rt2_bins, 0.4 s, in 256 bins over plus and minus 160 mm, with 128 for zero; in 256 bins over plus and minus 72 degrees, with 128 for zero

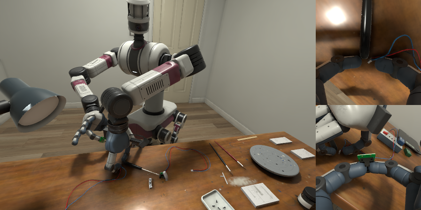R 770 258 68, 48 86 -16, 76 -31 57, 1, tips 0 -11 129, 23 78 145, 0 7 130, -23 78 145. L 763 338 0, 0 0 -100, 98 19 0, 17, tips 0 18 129, 23 -102 129, 0 -16 130, -23 -102 129. Camera 1025 623 403, -78 -46 -42, -53 85 6

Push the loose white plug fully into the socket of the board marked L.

0 128 128 128 128 128 128 255 128 128 128 128 128 128 128 128 128 128 128 128 128 128 128 128 128 128 243 128 123 128 128 128 128 128 132 128 128 128 128
